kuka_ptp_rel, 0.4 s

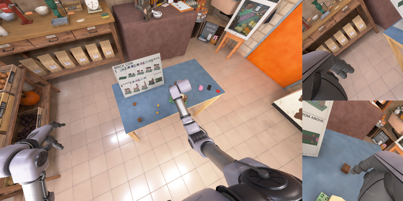R joints 19 11 88 -11 -76 37, 569 -403 148, 1 0 -100, 79 -61 1, 71, tips 15 -12 123, 26 104 125, 5 44 78, -11 40 66, -27 38 59. L joints 11 36 130 32 -97 22, 471 364 307, 0 0 -100, -100 0 0, 96, tips 15 12 123, 26 -105 124, 5 -106 125, -16 -106 122, -40 -102 103. Torso joints 528. Base. Head -23 62. Camera 219 -25 842, 43 -18 -88, -39 -92 0

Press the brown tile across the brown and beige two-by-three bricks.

R: PTP_REL {A1 -0.09, A2 -0.62, A3 0.05, A4 -0.45, A5 0.01, A6 0.10}
R: GRIP(70.9)
L: PTP_REL {A1 -0.29, A2 1.51, A3 -0.09, A4 0.99, A5 0.79, A6 0.62}
SET_base({forward 0.9, left 8.3, turn_left 0.63})
